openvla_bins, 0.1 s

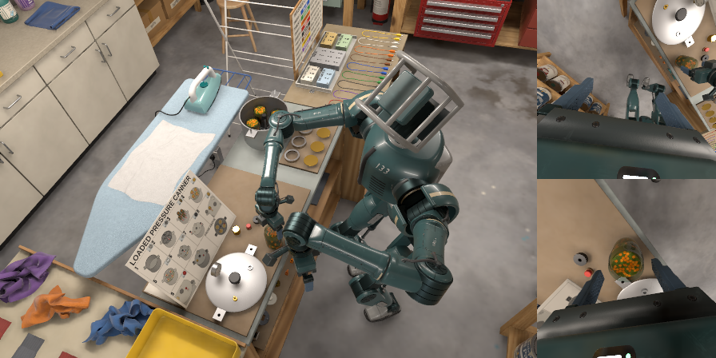R 14 184 1470, 10 60 80, 62 59 -52, 84. L 91 236 1052, 11 59 80, -23 -77 60, 110. Base. Camera 1409, -11 -60 -79

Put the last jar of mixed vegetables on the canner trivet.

129 131 133 128 128 128 194 128 128 128 128 128 128 255 128 128 128
